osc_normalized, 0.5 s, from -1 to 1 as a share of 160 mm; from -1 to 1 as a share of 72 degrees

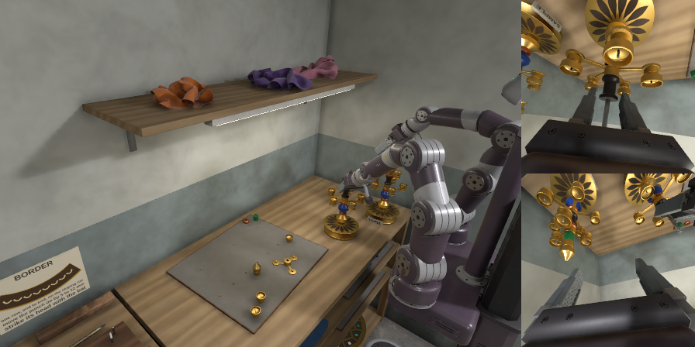R 372 -271 379, 59 -15 -79, 25 97 0, 94. L 447 -109 222, 56 -44 -70, 61 79 0, 42. Base. Camera -61 1011 843, 60 -67 -43, -74 -67 2

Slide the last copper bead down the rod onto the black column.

[0.000, 0.000, 0.000, 0.000, 0.000, 0.000, -1.00, -0.053, 0.047, 0.011, 0.001, 0.001, 0.003, 0.10, 0.000, 0.000, 0.000]
